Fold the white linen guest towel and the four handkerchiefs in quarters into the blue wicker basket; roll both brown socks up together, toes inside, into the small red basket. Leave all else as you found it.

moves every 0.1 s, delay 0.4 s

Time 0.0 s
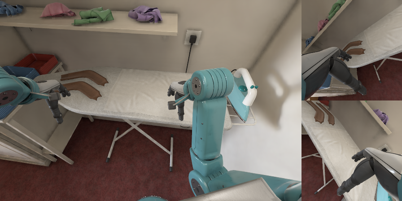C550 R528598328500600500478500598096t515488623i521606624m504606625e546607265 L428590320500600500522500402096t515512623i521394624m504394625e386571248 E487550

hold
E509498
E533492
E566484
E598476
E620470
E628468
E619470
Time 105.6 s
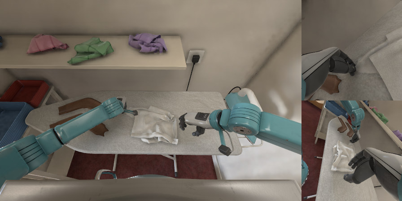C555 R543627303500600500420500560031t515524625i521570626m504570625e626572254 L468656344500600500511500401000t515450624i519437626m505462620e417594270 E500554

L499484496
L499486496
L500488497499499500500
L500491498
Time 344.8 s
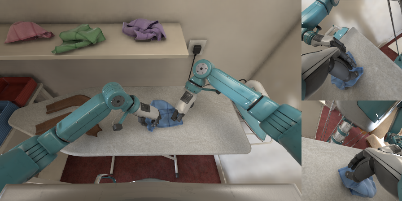C555 R538631321500600500431500427016t516533623i521562624m504565625e593579285 L503630311500600500401500488013t515467624i521440625m504438625e422596270 E500554

R500510500i500502500 L500510500t500501501
R500508500 L500508500
R500505500 L500505500
hold
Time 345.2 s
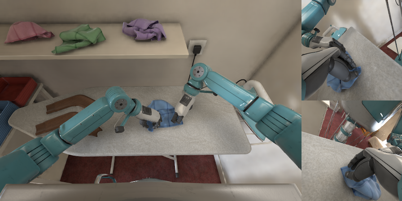C555 R538635321500600500435500424015t515533624i521563625m504564625e591580286 L504635311501600500400501490015t515468624i521438625m504438625e423597269 E500554

L500501499
hold
hold
hold
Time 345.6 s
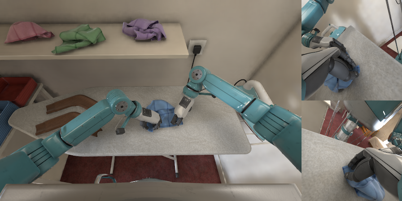C555 R538638321500600500435500424020t515529625i521565625m504565625e590581285 L504638311501600501400501490016t515469625i521438625m504438625e423598268 E500554

R500501500
R500502500 L500502500m499499500
R500503500 L500503500
R500503500 L500503500
R500504500 L500503500
hold
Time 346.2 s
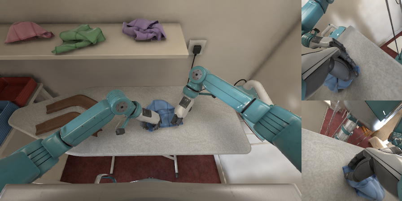C555 R538638321500600500435500424020t515529625i521565625m504565625e590581285 L504638311501600501400501490016t515469625i521438625m504438625e423598268 E500554

Rt500500499m500500501 L500503501m501499501
hold
Rm500501501
hold
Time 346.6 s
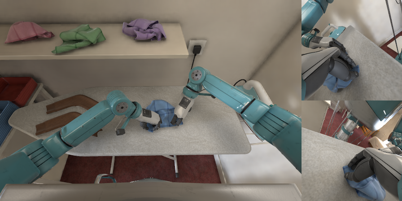C555 R538639321500600500435500424020t515529625i521564625m504564625e590581285 L504639311501600501400501491016t515469625i521438625m503437625e424598268 E500554

Lt499500499
Rt500503501i500497501m500497501 Lt499495500i500504500m500503501
Rm500496501
R500503501t500504500i500495500 Li500504500m500504500
R501503501t500506500i500493500m500495500 L499504500499500501500t500495500i500505500m500505500
Rt500506500i500493500m500494500 Lt500494500
Ri500493500 Li500505500m500504500
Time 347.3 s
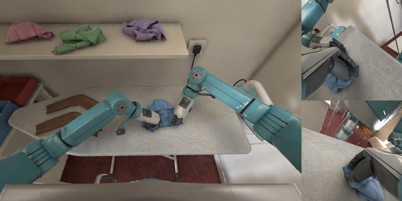C555 R537639321499600500435499424018t515530624i521563626m504563625e590581286 L504639312501600501400501491013t515467624i521439625m504439625e424598268 E500554

Rt500506500i500497499m500494500 L499504500t500493499i500506500m500504500
Rt500506500m500494500 Lt500491499i500506500m500504500
Rt499506500m500494500 Li500507499m500504500
R502503501t499507499m500500499 L499503500t501497499i500507498m500505500
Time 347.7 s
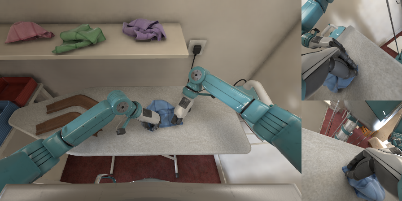C555 R537639321499600500435499424008t515535625i521558627m504558626e590581286 L504639312501600501400501491005t515464625i521444626m504444625e424598269 E500554

Rt500506499 Lt501496499i499504499m500501500
Rt500506499i500498499m500498499 L499504500t502487495i499508497m500503498
Rt502514494i499490496m500493498 Lt503474490i498514494m500506497
Rt503523488i499483493m501489496 Lt505465483i497521490m501510495
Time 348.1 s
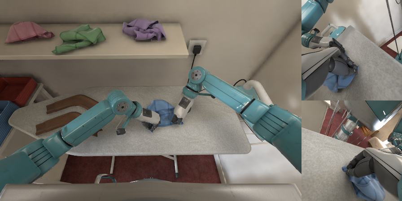C555 R537639321499600500435500424000t515541625i521555625m504553626e590581286 L504639312501600501400501491000t514460626i522449626m504446626e424598269 E500554

Rt504528484i498481491m501488494 Lm501510495
R500503501
Rt504523487m500493496 L499504500
Ri496484492
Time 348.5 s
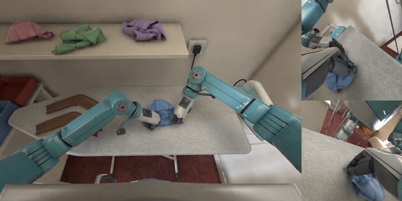C555 R537639321500600500435500424000t515545625i521554625m504553625e590581285 L504639311501600501400501491000t513459625i521452625m504448625e424598268 E500554

hold
R501503501
hold
Rt506520489i500483492
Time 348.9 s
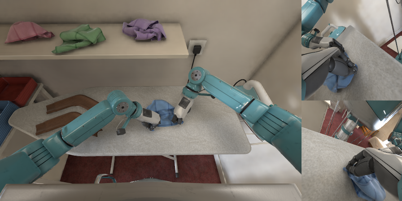C555 R537639321500600500435500424000t514552621i524552624m504548623e590581286 L504639312501600501400501491000t513458625i521454624m505448625e424598268 E500554

R500503501
hold
Ri499484492
hold
hold
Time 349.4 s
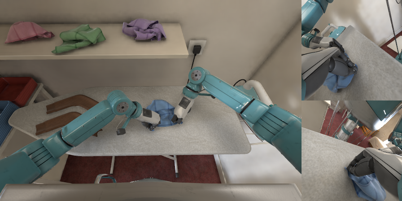C555 R538639321500600500435500424000t513552621i520552624m503548623e590581286 L504639312501600501400501491000t513458625i521454624m505448625e424598268 E500554

hold
R501499500 L498500500
R501494499 L498495500
R501488498 L498488500
R500482497 L498482500
R500478495500502500500 L497478500500503500500
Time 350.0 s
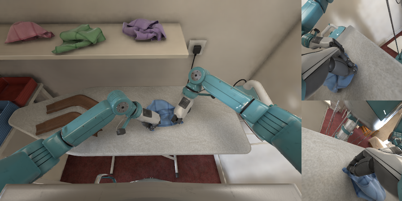C555 R537639321500600500435500424000t513553621i521551624m503548623e590581286 L504639312501600501400501491000t513458625i521454624m505448625e424598268 E500554

R501477494500504500500 L496476500500506500500
R501476492500505500500 L494476499499508500500
R502476490500506500500 L493476497499509500500
R502477489499506500500t505517491i499486493m502494497 L492477495500510500500
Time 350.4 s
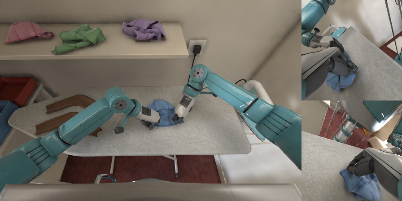C555 R538636320500600500435500424000t513553621i521551624m503548623e592580285 L503635311500600501400500491000t513457625i521454624m505448625e423597269 E500554

R503478488499506500500t503509495i500492497m501497499 L491478495500510500500
R503480488499505500500t502501498i501497499m501500500 L490480495499509501500
R503483489500504500500t501493501i502502501m500502502 L491483495499507501500
R502488491500504500500t500492501i501502501 L493488496499505500500
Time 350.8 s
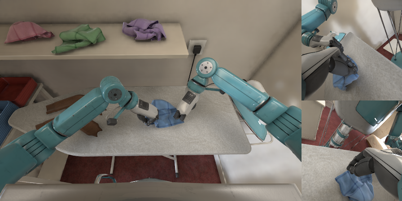C555 R538625317500600501431501428000t513553621i521551624m503548623e598579283 L501625311500600500400500500000t512457625i521454624m505448625e421593274 E500554

R502492494t499493501i500502501m499503502 L495492497499504500500
R501496497499501500500i500502501 L497496499
Rt498494501
R500500500
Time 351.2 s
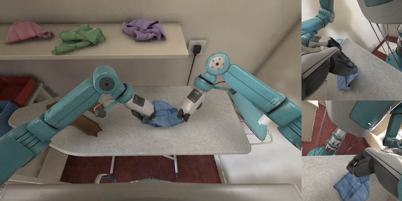C555 R539616312500600500425501434000t514551620i522553625m503549623e603577280 L497616309500600500401500514000t512457625i521454624m505448625e418589277 E500554

Ri500499500 L500500500
Rt499504499i499495499m500498500
Rt501516493i498487494m501494497
Rt501516493i498487494
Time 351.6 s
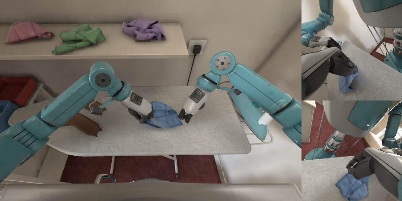C555 R540613310501600500423501437000t515547620i523556626m503550625e605577279 L495613307500600499402500518000t512457625i521455624m505448625e417588278 E500554

R499503502500499500500t500504497i500499498m500501499
R499506503t499485502i500513502m499512501
R498508505500498500500t499474503i500520503m501520503
R498511506500496500500i500515502m501516501
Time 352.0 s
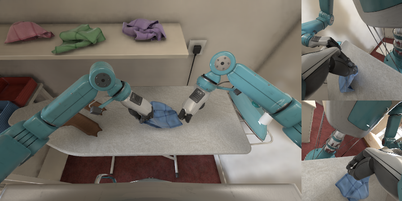C555 R540613310501600500423500437000t513547620i523552625m502550625e605577279 L495613307500600499402500518000t512457625i521455624m505448625e417588278 E500554

R498513508500496500500t500485502i499509501
R498515508500496500500t501495501i499503499
R497516508501496500500i499501499
R497516508501496500500t501501501m501500500
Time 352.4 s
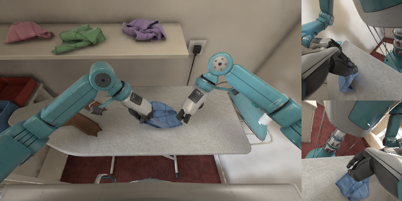C555 R539615311501600500424500435008t513537621i523561626m502560626e604577280 L495613308500600499402500518000t512457625i521455624m505448625e417588278 E500554

R497515507500496500500t501501501
R498515507500495500500
R498516507500495500500t501501500
R498516507501496500500t502501501i499499500
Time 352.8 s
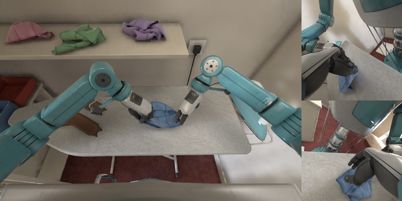C555 R538621314500600500428500430031t513523623i522570626m503569626e599578282 L495613307500600499402500518000t512457625i521455624m505448625e417588278 E500554

R497516506501496500500
R498516506500496500500m500500499
R499515504500497500500
R499513501
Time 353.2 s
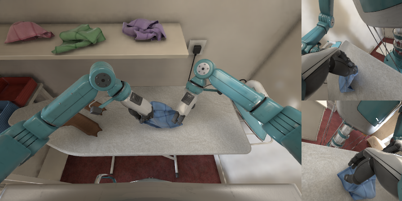C555 R537627317500600500433500426030t514524624i522569626m504569626e595580284 L495613307500600499402500518000t512457625i521455624m505448625e417588278 E500554

R500510500
R500506500
hold
hold
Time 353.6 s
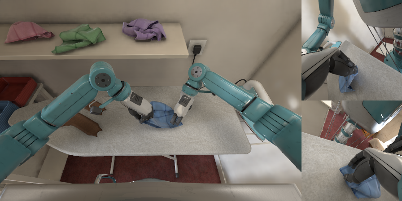C555 R537635320500600500437500422029t515525625i521569626m504569625e590581286 L495613307500600499402500518000t512457624i521455624m505448625e417588278 E500554

R500500500
hold
hold
R500501500
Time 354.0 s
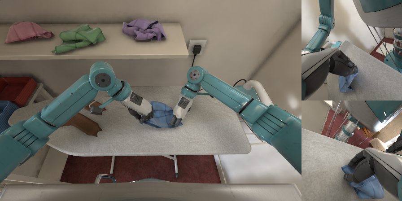C555 R536638320500600500438500422029t515525625i521569626m504569625e589581285 L495613307500600499402500518000t512457624i521455624m505448625e417588278 E500554

R500503500
R500503500
R500503500
R500503500
hold
Ri500501500m500501501
Rt500500499
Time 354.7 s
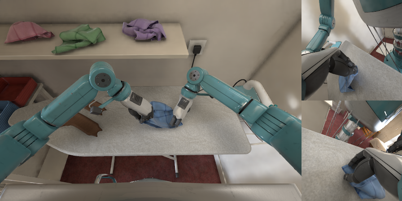C555 R536639320500600500438500422029t515525625i521569626m504569625e589582285 L495613307500600499402500518000t512457624i521454624m505448625e417588278 E500554

R500503500
Rm500501501
Rt500504500i500496500m500497501
Ri500495500m500496500
Ri500495500m500496500
R501503501t500504500i500494500m500495500
Rt500504500i500494499
Ri500498499m500496500
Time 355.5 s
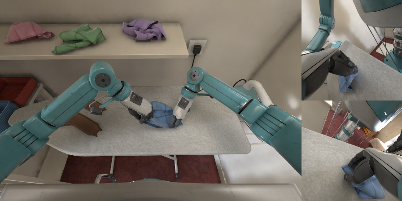C555 R536639320500600500438500422029t515525624i521568625m504568625e589582285 L495613308500600499402500518000t512457624i521454624m505448625e417588278 E500554

Rt500503500m500495500
Rt499504500m500500501
Rm500501500
Rt500504500i500501500
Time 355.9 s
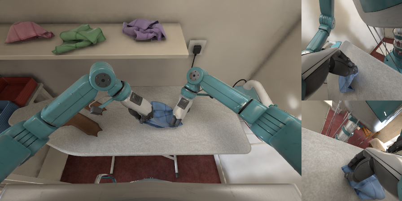C555 R536639320500600500438499422020t516530624i521565626m504564625e589582286 L495613308500600499402500518000t512457624i521454624m505448625e417588278 E500554

Rt500504500
R501502500t500504500i500501501m500501501
Rt500504500i500501501m500501501
Rt500505500i500501500
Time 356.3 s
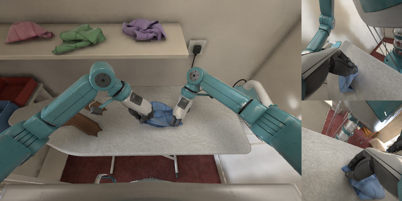C555 R536639320500600500438500422014t515534624i521563625m504562625e589582285 L495613308500600499402500518000t512457624i521454624m505448625e417588278 E500554

hold
Rt500505500
R501503500t500506499
hold
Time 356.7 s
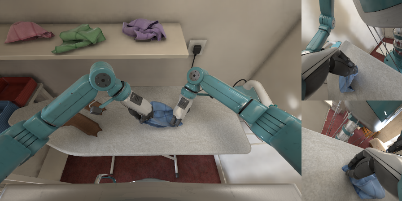C555 R536639320500600500438500422010t515538625i521564626m504563625e589582285 L495613308500600499402500518000t512457624i521454624m505448625e417588278 E500554

Ri500501500
Rt499503500
hold
Rt499503500
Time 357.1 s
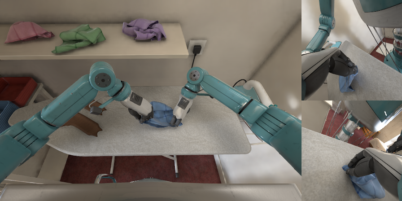C555 R536639320500600500438500422007t516543625i521565625m504564625e589582285 L495613308500600499402500518000t512457624i521454624m505448625e417588278 E500554

Rt500507497i500495499m500497499
R500502500t502520491i499486496m500491497
Rt503530485i499480493m500488496
R500502500i499483494
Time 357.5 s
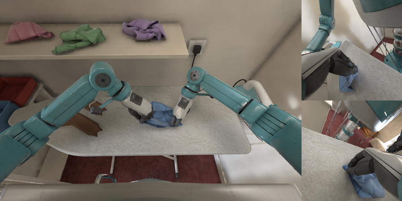C555 R536639320500600500438500422005t516545625i521565625m504564625e589582285 L495613308500600499402500518000t512457624i521454624m505448625e417588278 E500554

R500502500
R500503500
hold
hold
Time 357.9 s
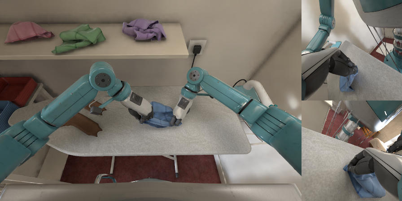C555 R536639320500600500438500422000t515552622i521559624m503561624e589582285 L495613307500600499402500518000t512457624i521454624m505448625e417588278 E500554

hold
hold
hold
hold
R500502500
hold
R500503500
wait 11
R500497499 L500499500
R500492498 L500498500
R500484497 L500496501
R500477495 L500494500
R500471493500502500500 L500491499500501500500
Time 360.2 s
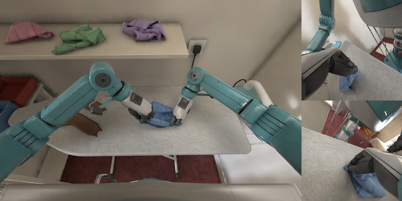C555 R536639320500600500438500422000t515553622i521559624m503561624e589582285 L495613308500600499402500518000t512457624i521454624m505448625e417588278 E500554

R500469492500504500500 L500490499500502500500
R500468490499506500500 L499489499501503500500
R501469488499508500500 L499488498501503500500
R502469487500508500500 L499486497500503500500
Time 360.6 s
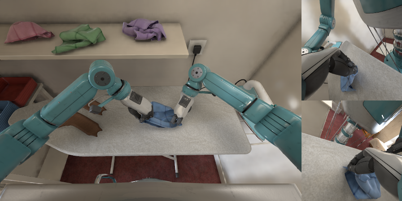C555 R537634319500600500437500422000t515553622i521560624m503561625e592581285 L495611308500600499402500518000t512457624i521454624m505448625e417588279 E500554

R502469487500507500500 L499485496500504500500
R502469487499507500500 L498485496500504500500
R501469488499507500500 L498484496500503500500
R501469488499507501500 L498481495500503500500
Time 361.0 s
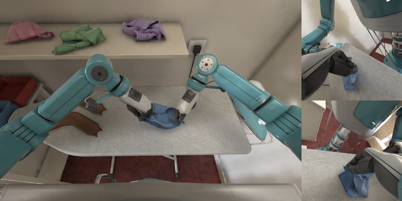C555 R537619314500600500431500428000t515553622i521560624m503561625e598578283 L495606307500600500402499522000t512457624i521454624m505448625e417586281 E500554

R502469488499506501500 L498479495500503500500
R502468489500505500500 L498477494499503500500
R501468490500505500500 L497475494500503500500
R501468490499505500500 L497474494500502500500
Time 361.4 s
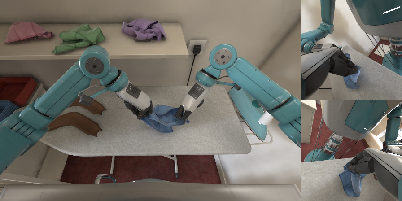C555 R537605309501600500423501436000t515553622i521560624m503561625e603575282 L494599305500600500404500527000t512457624i521454624m505448625e418583283 E500554

R502469490499505500500 L497472493500502500500
R502472490500505500500 L498473493500503500500e500484511
R501476492500504500500 L498476494e496481511
R500481494499503500500 L498482495499501500500e496485508
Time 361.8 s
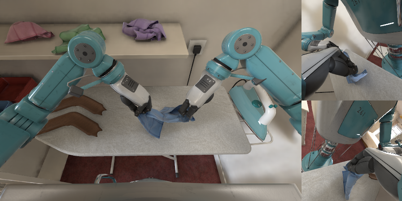C555 R538591304500600501418500443000t515553622i521560624m503561625e607571282 L493589303500600501405500531000t512457624i521454624m505448625e418579287 E500554

R500487496499502500500 L498488497499501500500
R501494498 L499493499
hold
R500500500
